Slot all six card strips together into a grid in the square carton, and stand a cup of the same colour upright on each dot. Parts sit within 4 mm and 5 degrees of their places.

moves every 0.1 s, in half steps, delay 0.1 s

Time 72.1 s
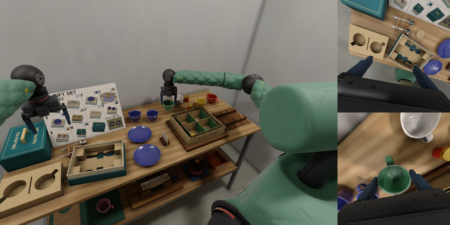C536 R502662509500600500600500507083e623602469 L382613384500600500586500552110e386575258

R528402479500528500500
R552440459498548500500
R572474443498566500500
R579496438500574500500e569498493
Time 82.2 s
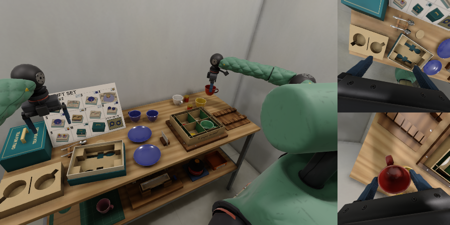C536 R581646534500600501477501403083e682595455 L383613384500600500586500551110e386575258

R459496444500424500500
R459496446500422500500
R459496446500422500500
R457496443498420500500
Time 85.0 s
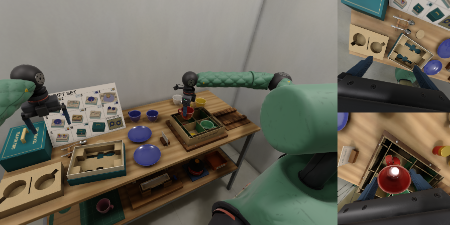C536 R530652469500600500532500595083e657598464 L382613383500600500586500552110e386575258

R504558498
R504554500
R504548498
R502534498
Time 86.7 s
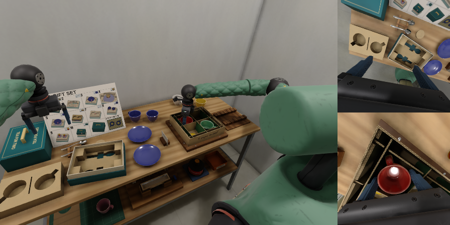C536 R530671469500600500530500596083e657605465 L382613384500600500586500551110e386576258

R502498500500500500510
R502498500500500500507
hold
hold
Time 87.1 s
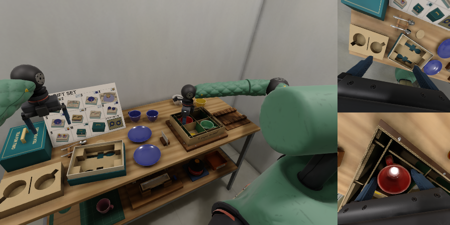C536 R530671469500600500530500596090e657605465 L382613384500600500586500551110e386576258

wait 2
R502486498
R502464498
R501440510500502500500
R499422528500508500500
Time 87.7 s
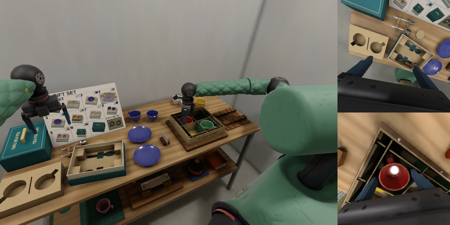C536 R530666469500600500530500595090e657604465 L382613384500600500586500551110e386576258

R496432558500518502500
R493464592500530502500e475486506
R491492612500536500500
R490498620500540500500
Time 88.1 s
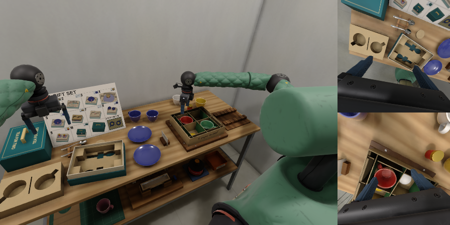C536 R529656484499600500545501589090e655599465 L382613383500600500586500552110e386576258

R488498619502540500500
R490498616502538500500
R490498618502538500500
R490498616502538500500e433504511
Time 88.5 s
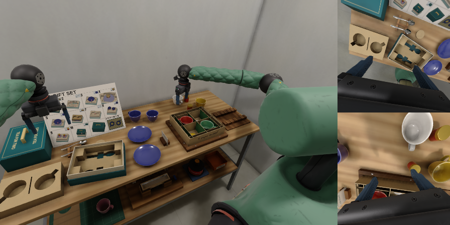C536 R526656509500600499568501573090e647599467 L382613384500600500586500551110e386577258

R490500616502538500500e425500510
R491504612502536500500
R493512590502526500500
R494514564502514500500
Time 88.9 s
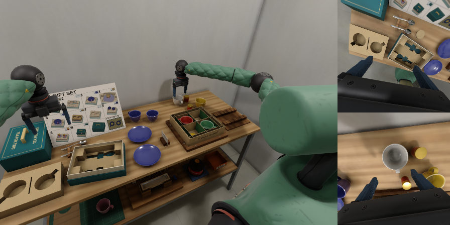C536 R523657533500600499585501552090e635599468 L382614384500600500586500552110e386576258

R499516532
R503508512
hold
hold
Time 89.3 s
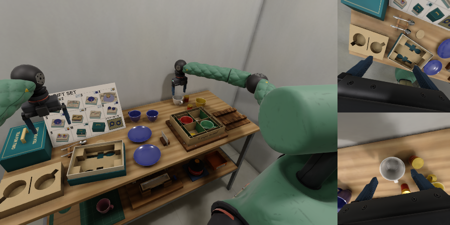C536 R523659540500600500587500549090e629601469 L382613384500600500586500551110e386576258

hold
hold
hold
R502498498
hold
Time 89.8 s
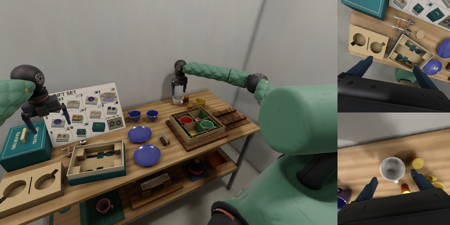C536 R522659540500600500587500549090e629601469 L382613384500600500586500552110e386576258

hold
R500516498500498500506
R498536496500496500500
R500546496500496500500
R502542498
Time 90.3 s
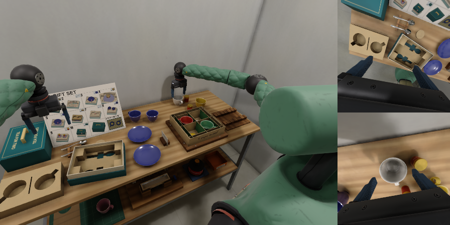C536 R522665539500600500586500551096e628603469 L382613384500600500586500552110e386576258

R502536498
R502528498
R502512498500498500500
R502502498
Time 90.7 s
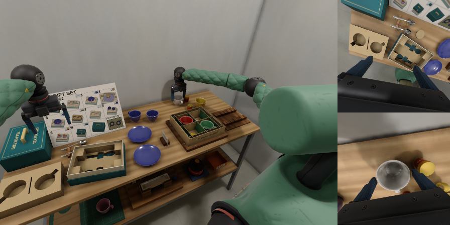C536 R522672539500600500586500551096e628606469 L382613384500600500586500551110e386576258

hold
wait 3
R504496500
hold
hold
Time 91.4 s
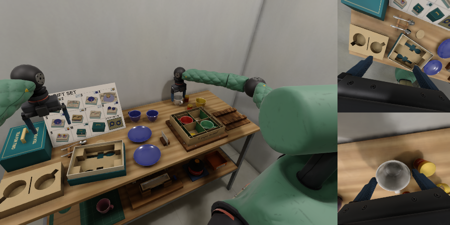C536 R522672539500600500585500552096e628607469 L382613384500600500586500551110e386576258

hold
R502496498500500500460
R502496498500500500460
R502498498500500502460
R504498498500500502460
R504498498500500500490
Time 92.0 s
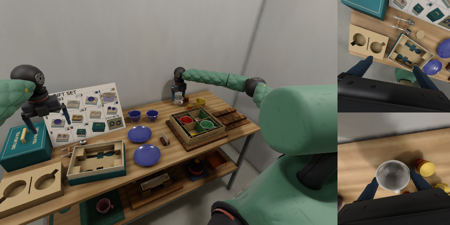C536 R522672539500600500585500552084e628607469 L382613384500600500586500551110e386576258

R502498500500500500490
R502498500500500500490
hold
R502486498
R502468498
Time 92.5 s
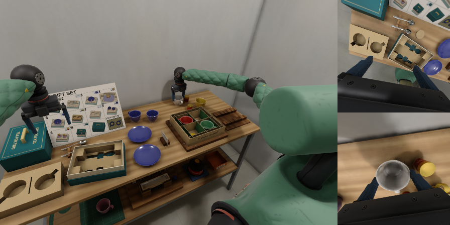C536 R522672539500600500585500552083e628607469 L382613384500600500586500551110e386576258

R502440498
R504412498
R505402494500512500500
R507408489500532500500
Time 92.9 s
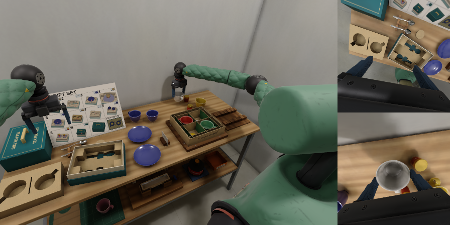C536 R522661539500600500585500552083e629602469 L382613384500600500586500551110e386576258

R512432481500552500500e498472498
R519460472500568500500e508484499
R524484466500576500500e518498498
R522494462500578502500e520502498
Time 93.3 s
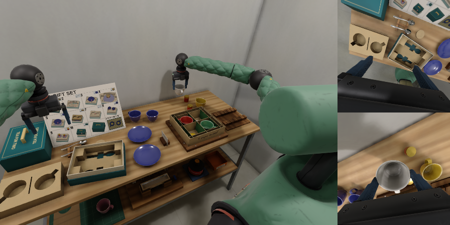C536 R524646535500600501598500519083e633595468 L382613384500600500586500551110e386576258

R522496460500578502500
R522496460498578500500
R522496460498578500500
R522496460500578500500
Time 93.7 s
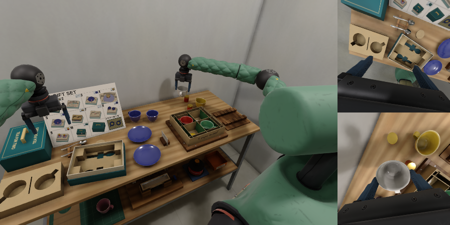C536 R528646527500600501592500461083e641594467 L382613384500600500586500551110e386576258

R524498460500580500500
R524496462500580502500e521498496
R522496462500576502500
R522496460500578500500
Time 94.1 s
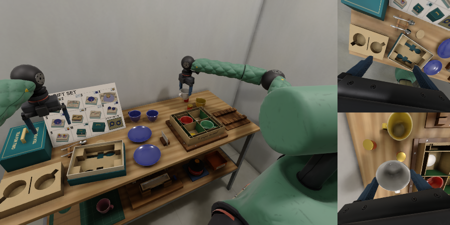C536 R533646519500600501556501417083e649594466 L382613384500600500586500552110e386576258

R522498460498580500500
R522498462498578500500
R522496460500580500500
R522496460500578500500e517500496
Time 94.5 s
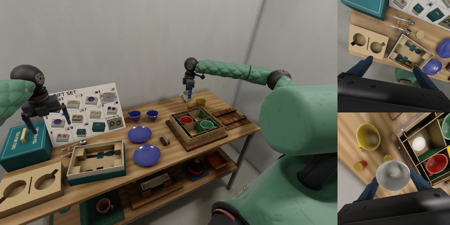C536 R537646511500600500500500400083e656594464 L382613384500600500586500551110e386576258

R524496460500578502500e521498494
R522498462500578502500e515498495
R524498462500578500500
R522496462500578500500
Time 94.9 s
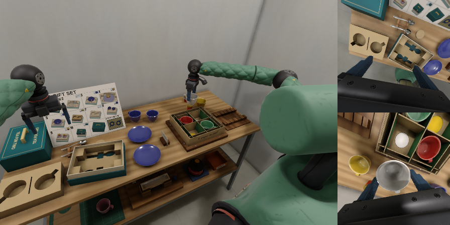C536 R541646502500600501445500417083e662593462 L382613384500600500586500552110e386576258

R522496462500578500500
R522496460498580500500
R522496460498580502500e517496494
R522496460500578502500
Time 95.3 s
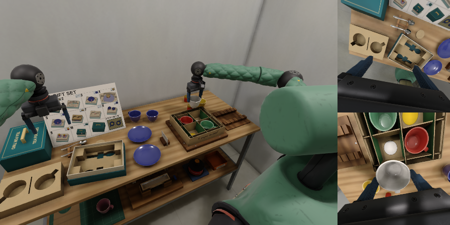C536 R546646494500600500408500461083e668593460 L382613384500600500586500551110e386576258

R525496456500578500500
R527500450498576500500
R525510456498560500500
R520526466500534500500
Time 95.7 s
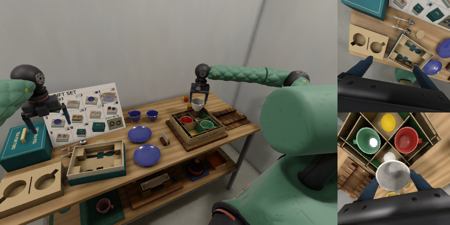C536 R551646485500600500402500518083e675592458 L382613384500600500586500551110e386576258

R514528477500514500500
hold
R502500496
hold
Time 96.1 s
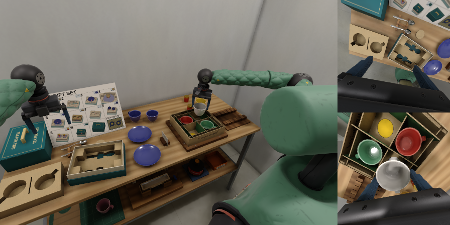C536 R553651480500600500406500533083e678594456 L382613384500600500586500552110e386576258

hold
R502518500e489502505
R502540500
R502554498
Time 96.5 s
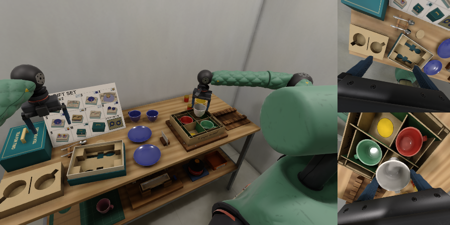C536 R553654480500600500406500533083e678594456 L382613384500600500586500551110e386576258

R502556498
R502554498
R502548498
R502534498
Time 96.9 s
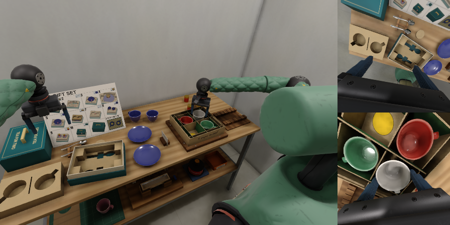C536 R553667480500600500406500533083e678599457 L382613384500600500586500551110e386576258

R502522498
hold
R502502500
hold
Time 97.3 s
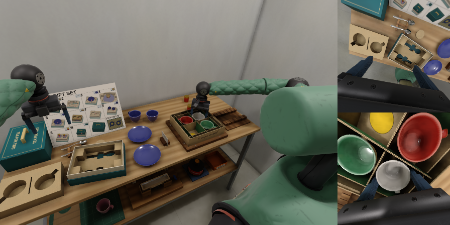C536 R553671480500600500406500533083e677601457 L382613384500600500586500551110e386576258

hold
R502498498500500500510
R502498498500500500507
hold
hold
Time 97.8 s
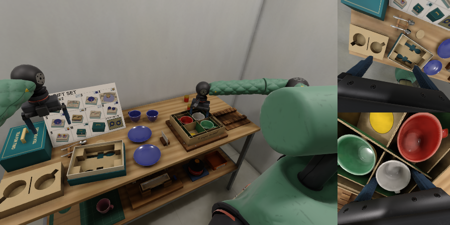C536 R553671480500600500406500533093e677601457 L382613384500600500586500551110e386576258

hold
hold
R502494500
R502472500
R502448502500498500500e492480503
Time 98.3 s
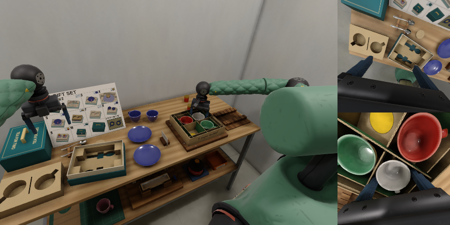C536 R553670480500600500406500533090e677601457 L382613384500600500586500551110e386576258

R508426523500490500500e490472503
R515422550500480500500e494476501
R524450583500468500500e492488503
R529484609500458500500e485500507
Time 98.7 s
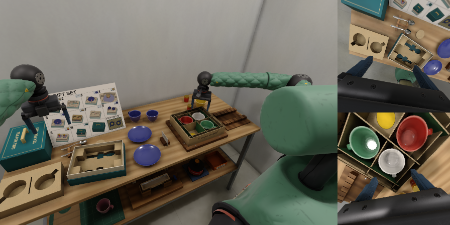C536 R555656487500600500403500522090e678596457 L382613384500600500586500551110e386576258

R532498622500456500500
R533500626502456500500
R534500622502456500500
R531504610502460500500
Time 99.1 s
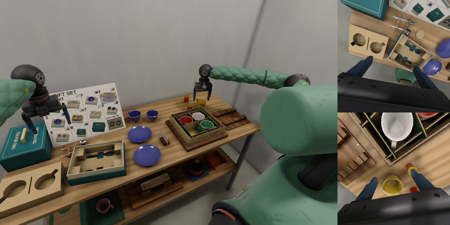C536 R561656514500600500401500490090e676596457 L382613384500600500586500551110e386576258

R524512581502474500500
R515518552502488500500
R508512523
R503504506
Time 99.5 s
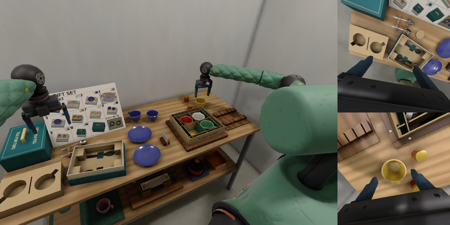C536 R566659529500600500404500474090e672598459 L383613384500600500586500551110e386576258

R502498498
hold
hold
hold
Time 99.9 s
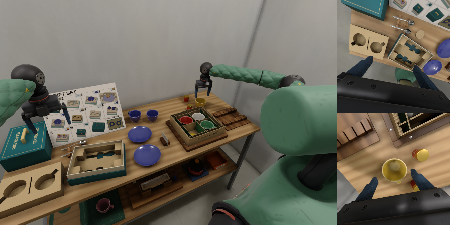C536 R566659530500600500404500474090e672598459 L383613384500600500586500551110e386576258

hold
R498498498
hold
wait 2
R500516504500490500509
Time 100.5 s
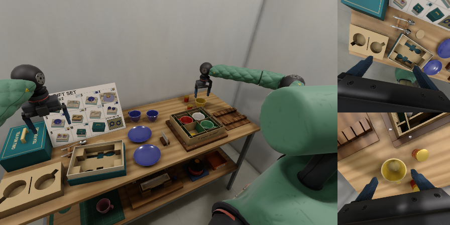C536 R565659530500600500403500474090e672598459 L383613384500600500586500551110e386576258

R499534508500484500500e473508511
R497544506500484500500e473514511
R500540504500490500500
R500536500
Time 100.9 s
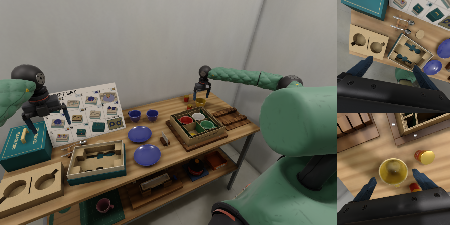C536 R565667531500600500406500465099e670599460 L382613384500600500586500551110e386577258

R502526498
R502516498
hold
hold
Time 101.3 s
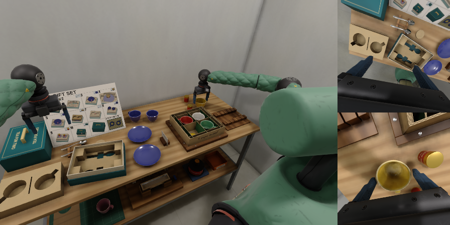C536 R565672531500600500407500464099e670602460 L383613384500600500586500551110e386577258

R500496498
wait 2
R502496498500500500460
R502498498500500500460
R502498498500500500460
R500498498500500500460
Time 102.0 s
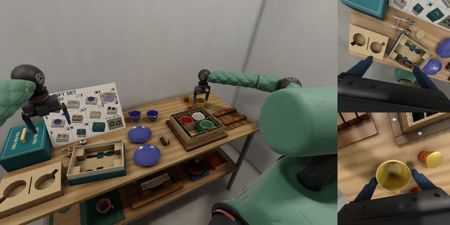C536 R565672531500600500407500464085e670602460 L383613384500600500586500551110e386577258

R500496498500500500490
R502496498500500500490
R502496498500500500490
hold
R500486498
R500466498
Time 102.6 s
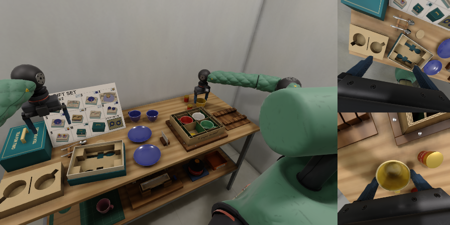C536 R565672531500600500407500464083e670602460 L383613384500600500586500551110e386577258

R502440498
R502416498
R499400490502490500500
R493398471500474500500e492466501
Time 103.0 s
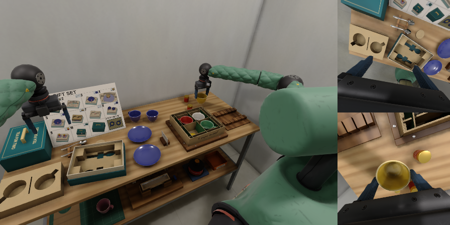C536 R565659531500600500407500463083e670599460 L383613384500600500586500551110e386577258

R487420446500454500500e494472501
R481462426500436500500e502488498
R479492413500426500500e504502498
R477498409498422500500e502508500
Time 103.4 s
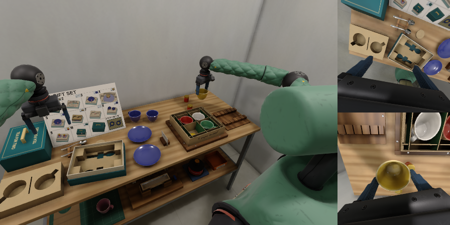C536 R561646519500600501427501431083e673593459 L382613384500600500586500552110e386576258

R475498409498420500500e498506502
R477498409500420500500e496502502
R477496409500422500500
R477496407498422500500
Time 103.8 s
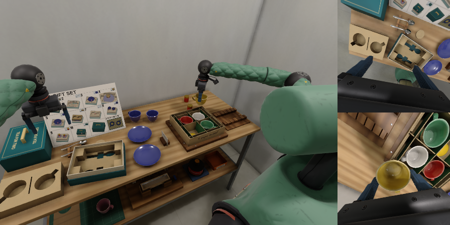C536 R556646500500600501478501402083e676593457 L383613384500600500586500551110e386576258

R477498411498424500500
R477498411500424500500
R477498411500424500500e481500508
R479498411498424500500e481494508
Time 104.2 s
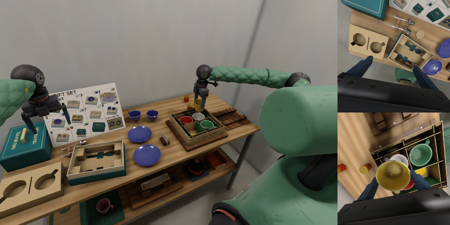C536 R551646480500600501535501406083e676594458 L382613384500600500586500551110e386576258

R479496411498424500500
R477498411500422500500
R475498409500426500500
R476500403500432500500
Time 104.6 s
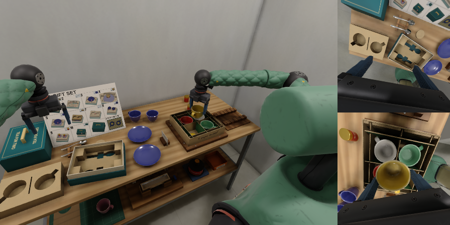C536 R545646461500600501581501441083e673593459 L382613384500600500586500552110e386576258

R480508418498450500500e462504514
R488524444498474500500e473508511
R495528473e481512508
R501516490
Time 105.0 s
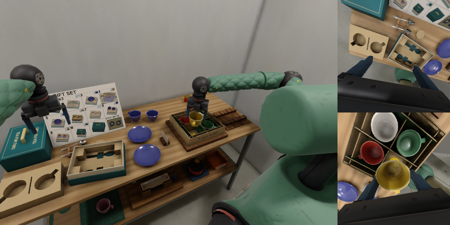C536 R541650446500600500595500467083e667594461 L382613384500600500586500551110e386576258

hold
hold
hold
hold
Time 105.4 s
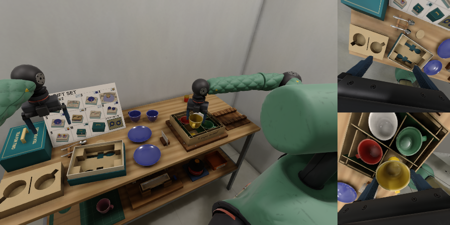C536 R541651446500600500594500467083e667595461 L382613384500600500586500551110e386575258

hold
R504496500
hold
hold
hold
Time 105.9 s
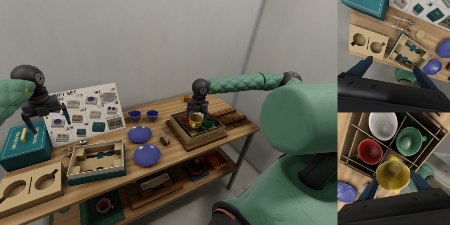C536 R541651446500600500594500467083e667595461 L382613384500600500586500552110e386575258

R502518500
R502540500
R502556500
R502560500
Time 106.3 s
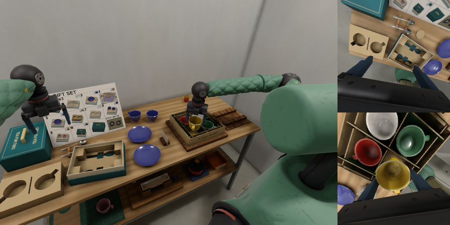C536 R541657446500600500594500467083e667597461 L382613384500600500586500552110e386575258

R504556498e492526503
R504548498e492522503
R502534498e491520505
R502520498e491514505
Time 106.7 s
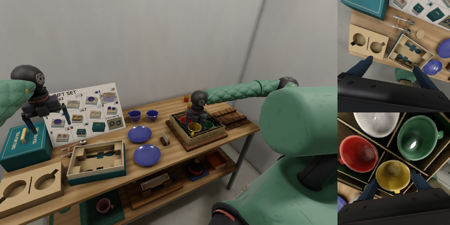C536 R541669446500600500594500467083e666602462 L382613384500600500586500551110e386576258

R502510498e492506501
hold
hold
hold
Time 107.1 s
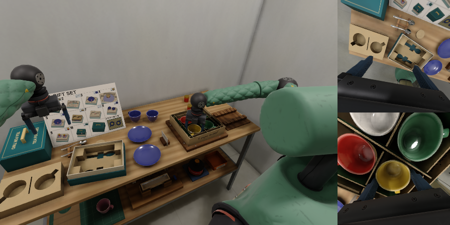C536 R541671446500600500594500467083e666603462 L382613384500600500586500551110e386576258

R504498500500500500510
R504498500500500500507
R502498498
hold
